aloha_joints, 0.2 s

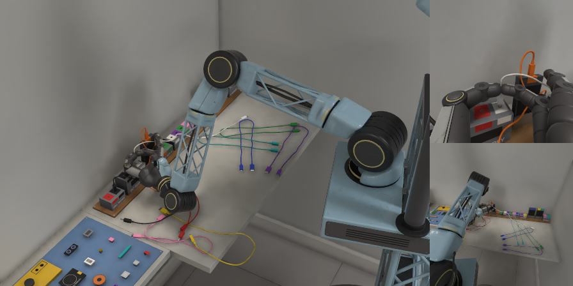R joints 17 75 27 103 22 -102 64, 867 -105 943, 80 -60 9, -60 -80 1, 0, tips 0 -12 158, 30 95 176, 0 8 161, -30 94 177. Torso joints 592. Base. Camera 116 1435 2290, 22 -76 -61, -96 -27 -2
[0.298, 1.301, 0.475, 1.794, 0.391, -1.784, 1.109, 0.00, 0.000, -0.012, 0.158, 0.030, 0.095, 0.176, 0.000, 0.008, 0.161, -0.030, 0.094, 0.177, 0.592, 0.000, 0.000, 0.000]

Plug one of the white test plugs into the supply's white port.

[0.298, 1.304, 0.473, 1.793, 0.391, -1.784, 1.110, 0.00, 0.000, -0.001, 0.151, 0.030, 0.095, 0.176, 0.000, -0.010, 0.149, -0.030, 0.095, 0.176, 0.592, 0.000, 0.000, 0.000]
